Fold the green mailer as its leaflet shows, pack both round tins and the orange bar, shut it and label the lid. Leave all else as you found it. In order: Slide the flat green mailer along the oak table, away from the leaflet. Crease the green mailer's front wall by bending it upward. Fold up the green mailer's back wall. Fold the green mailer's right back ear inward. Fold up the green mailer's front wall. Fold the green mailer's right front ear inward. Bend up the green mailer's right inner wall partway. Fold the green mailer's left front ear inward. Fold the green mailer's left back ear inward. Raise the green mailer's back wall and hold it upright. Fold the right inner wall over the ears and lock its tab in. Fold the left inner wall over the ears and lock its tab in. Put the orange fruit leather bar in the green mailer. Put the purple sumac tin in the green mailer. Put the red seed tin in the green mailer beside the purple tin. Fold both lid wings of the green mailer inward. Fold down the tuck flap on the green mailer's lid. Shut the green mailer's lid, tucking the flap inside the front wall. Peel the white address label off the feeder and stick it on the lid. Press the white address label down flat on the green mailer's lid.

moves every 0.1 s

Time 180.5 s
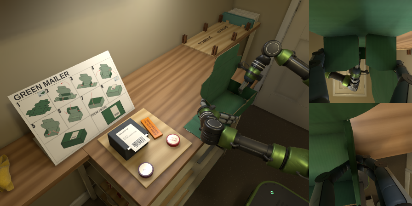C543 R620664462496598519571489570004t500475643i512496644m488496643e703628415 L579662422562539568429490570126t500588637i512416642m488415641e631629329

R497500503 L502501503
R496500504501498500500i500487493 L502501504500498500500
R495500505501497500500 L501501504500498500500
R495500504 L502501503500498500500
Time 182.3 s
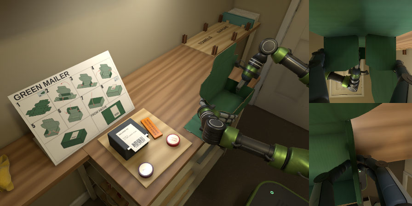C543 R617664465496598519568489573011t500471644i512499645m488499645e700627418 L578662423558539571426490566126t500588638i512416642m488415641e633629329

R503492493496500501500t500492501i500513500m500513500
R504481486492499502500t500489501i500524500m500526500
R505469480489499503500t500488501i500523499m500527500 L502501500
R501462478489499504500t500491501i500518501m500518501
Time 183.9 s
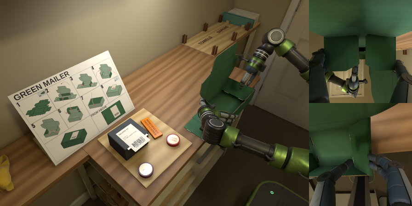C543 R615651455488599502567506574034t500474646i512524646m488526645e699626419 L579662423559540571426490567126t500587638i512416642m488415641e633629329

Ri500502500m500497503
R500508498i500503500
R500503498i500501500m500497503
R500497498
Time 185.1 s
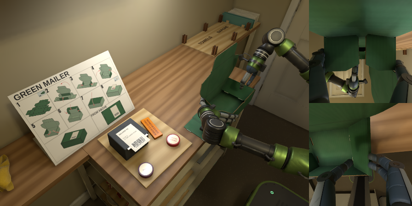C543 R615651455489599503567506574034t500474646i512526646m488525646e699626419 L579662423559540571426490567126t500587638i512416642m488415641e633629329

hold
R499503497
R499496496
R499498496
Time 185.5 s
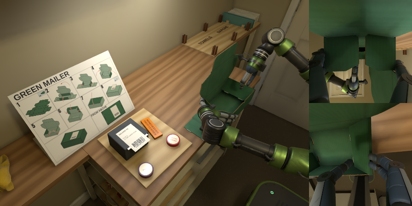C543 R615651455489599502567506574035t500474646i512526646m488526647e698626419 L579662423559540571426490567126t500587638i512416642m488415641e633629329

R499503497 L501501500500500500500
R500508498
R501512499m500494499
R500514499m500493499
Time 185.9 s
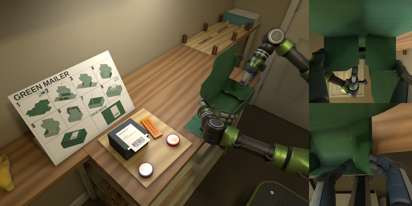C543 R614651454488599502567506574036t500474646i512526646m488527647e699626419 L579662423559539571426490567126t500587638i512416642m488415641e633629329

R500514499
R500513498m500493500
Rm500493501
hold
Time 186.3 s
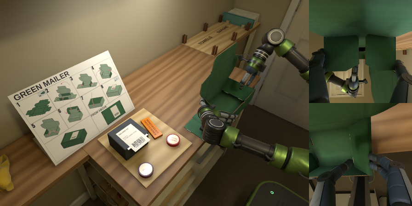C543 R615651455489599503567506574035t500474646i512526646m488526645e698626419 L579662423559539571426490567126t500587638i512416642m488415641e632629329

Rm500493502
hold
Rm500493503
Lt500503499i500498499m500498499
Li500497498m500497498
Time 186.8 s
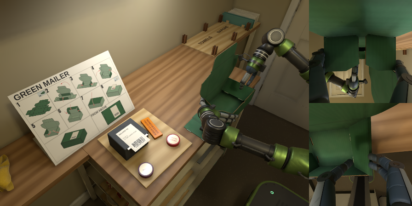C543 R615651455489599503567505574035t500474646i512526646m488526646e698626419 L579662423559539571426490567126t500587638i512416642m488415641e632629329

Lt500502500i500497498m500497498
Lm500499499
Rm500493502 Lt500498502i500500501m500501500
Lt500495503i500502501m500501501
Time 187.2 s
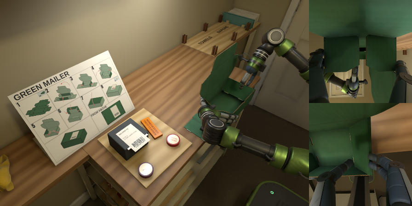C543 R615651455489599503567505574035t500474646i512526646m488526646e698626419 L579662423558540571426490567126t500591637i512413640m488413639e633629329

Lm500501501
hold
L501500500t500497502
Li500502501
Li500502502m500502501
Li500503502
Li500503502m500501500
hold
R500511497 Li500503502m500499500
R501507498
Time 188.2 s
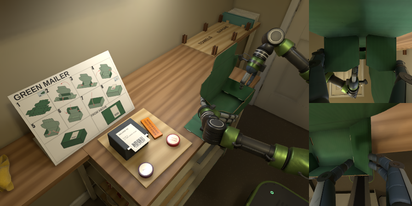C543 R615651455489599503567505574035t500474646i512526646m488526646e698626419 L579662423559540571426491566126t500590637i512415642m488414640e633629329

R503502500m500492502
R506498504500501501500
R510497507502501499500
R511504509504501498500m500495500
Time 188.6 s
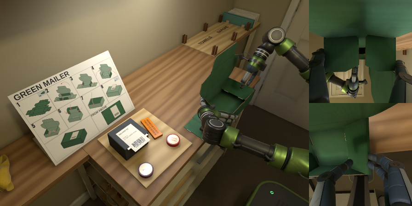C543 R616650456489599503568505573032t500474646i512526646m488521649e699626419 L579662423559539571426491567126t500590638i512414642m488413640e633629329

R511513508505500497500m500498499
R508522506m500500499
R504528502m500503499
R501529500m500504499
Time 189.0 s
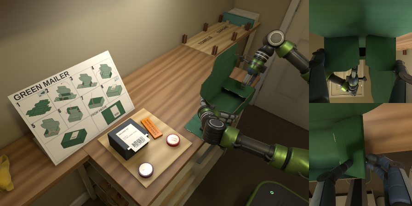C543 R618655458492599507568500574032t500474646i512526646m488520648e700627418 L579662423559540571426491567126t500590638i512415642m488413640e633629329

R500526499m500503499
R499523498m500503499
R500521498m500503500
R500515498
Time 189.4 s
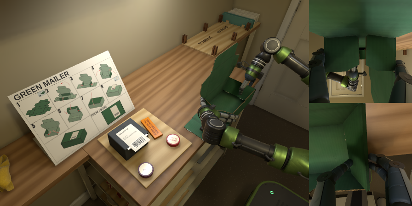C543 R618663458492599507568500574034t500474646i512526646m488524646e702628417 L579662423559540571426491567126t500590638i512415642m488413640e633629329

hold
R501503500
hold
hold
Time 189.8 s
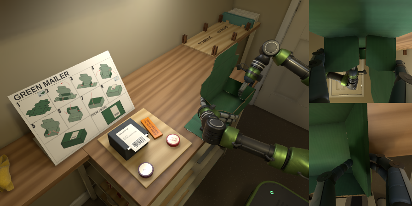C543 R618665457492599507568500574035t500474646i512526646m488525647e702628416 L579662423559540571426491567126t500590638i512415642m488413640e633629329

hold
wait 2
R501501500
hold
hold
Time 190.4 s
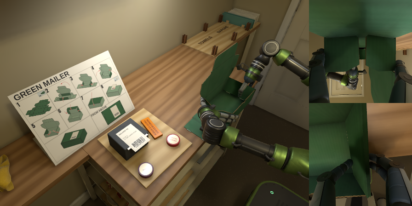C543 R618665458492599507568500574035t500474646i512526646m488525647e702628416 L579662423559540571426491567126t500590638i512415642m488413640e633629329

hold
R500501501i500496500m500496500
Rm500495500
R500501502i500496500m500495500
R501501503i500496500m500495500
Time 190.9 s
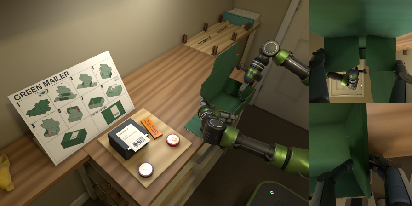C543 R618666458492599507568500574031t500473646i512522646m488521647e702628416 L579662423559540571426491567126t500590638i512415642m488413640e633629329

R502501503499500500500i500496500m500495500
R502501503i500496500m500498500
R503501503498500501500i500496500m500501500
R503501502498500502500i500496500
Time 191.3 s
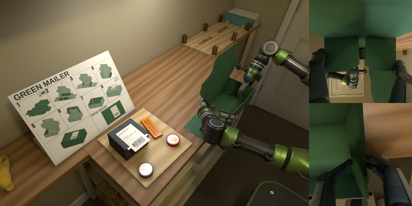C543 R618666459492599506568501574028t500473646i512518646m488518647e702628417 L579662423559540571426491567126t500590638i512415642m488413640e633629329

R503500502498500502500i500496500m500501500
R503500502i500496500
R503500502499500501500i500499500
Rt500510497i500495498m500493498
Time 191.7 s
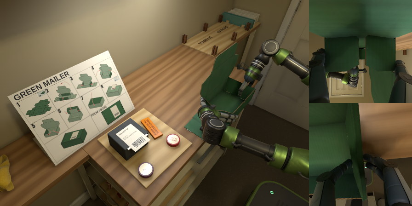C543 R619666460490599505568503574028t500472646i512515647m488520647e703628417 L579662423559540571426491567126t500589638i512415642m488413640e633629329

Rt500520493i500489495m500486495
Rt500526489i500483492m500481492 Li500499499m500501500
R501499500t500518493i500483493 Li500496497
Rt500511496i500482493m500486495 Li500494495
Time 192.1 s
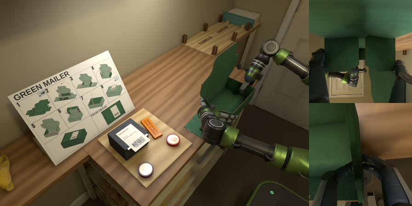C543 R619667460490599504568504573004t500488641i512509644m488510643e703628417 L579662423559540571426491567126t500589638i512414641m488414640e633629329

Rt500510497 Li500497497
Rt500511496 Li500502500
Rt500513495m500487495 Li500504503
Ri500484492
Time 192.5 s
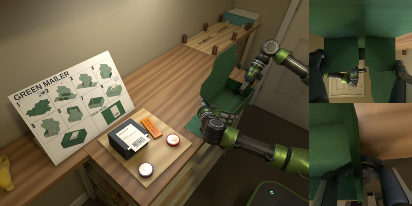C543 R619667460490599504568504573004t500487642i512507645m488508644e703628417 L578662423558539571426491566126t500589638i512413640m488414640e633629329

Lm500501501
Rt500514494i500483492m500486493
R500500499
R500501499501500499500 Li500502501
R500503499502500498500 Li500503502
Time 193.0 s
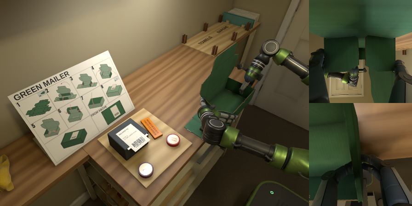C543 R619667460490599504568503573004t500487642i512507645m488508644e703628417 L579662423558539571426491566126t500589638i512414641m488414640e633629329

R500503499503500498500 Li500504502
R500504498504500497500 Li500504502m500502501
R500506498504500497500 Li500504502
R500507499503499497500t500513495
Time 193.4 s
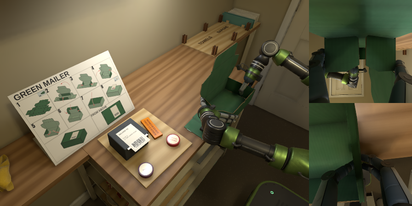C543 R619667460493599508568498573003t500487642i512507645m488508644e702628417 L579662423558539571426491566126t500589638i512416642m488414641e633629329

R500508499
R500509499501500498500
R500510499
Rt500515494i500485494m500488495
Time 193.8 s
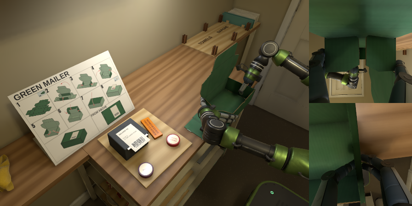C543 R619667460495599510568496573003t500487642i512507645m488508644e702627417 L579662423558539571426491566126t500590638i512416642m488415641e633629329

hold
hold
Lt500504498i500495497m500495497
Lt500505496i500492495m500492495
Lt500506496i500490494
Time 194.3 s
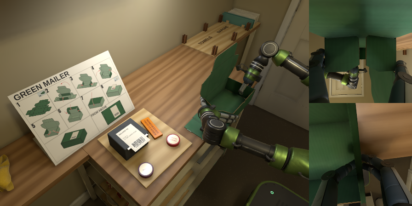C543 R619667460495599511568496573003t500488641i512508645m488508644e702627417 L579662423559539571426491566126t500592637i512414641m488413640e633629329

Lt500503497i500497498m500499499
Lt500498502i500502502m500502502
Lt500494504i500505503m500503502
Lt500493505m500502502
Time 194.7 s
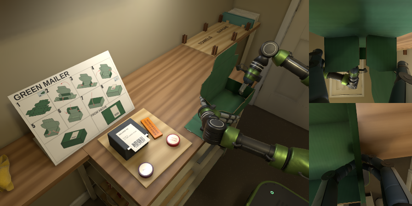C543 R619667460495599511568496573003t500488641i512508645m488508644e702627417 L579662423559539571426490567126t500593635i512410639m488410638e633629329

Lt500493504i500502501
Lt500491505
Lt500490506
Lt500490505m500501500
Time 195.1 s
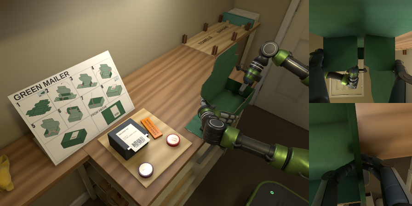C543 R619667460495599511568496573003t500488641i512508645m488508644e702627417 L579662423558539571426490566126t500588639i512412640m488410639e633629329

Lt500492505
Lt500494503
Lt500498502i500502501m500503501
R501508499499499500500t500509497i500489496m500491497 Lt500500501i500503501
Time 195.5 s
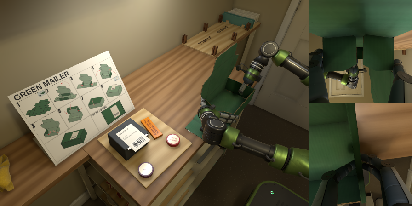C543 R619667460495599511568496573003t500488641i512508645m488508644e702627417 L578662423558539571426490566126t500586640i512412640m488411639e633629329

R501504500498499501500t500505499i500492497m500494498 Lt500502499i500504501m500503502
R501501500497500502500t500502500i500494498m500496499
R501500500497500502500t500501501i500496499m500498500 Li500499500m500498500
R501499499t500500501i500497499m500499500 Li500501502
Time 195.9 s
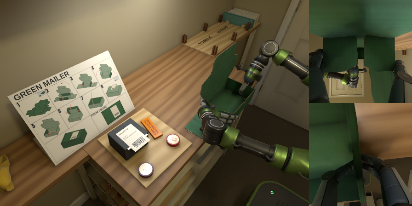C543 R619667460493599508568499574006t500486643i512508645m488509645e702628417 L578662423558539571426490566126t500589638i512412640m488411639e633629329

Rt500499501i500498500m500499500 Lt500499500i500505504m500498500
Ri500499500m500500501 Lt500499500i500503503m500501501
Rt500499500 Lm500504502
Li500503501m500498498
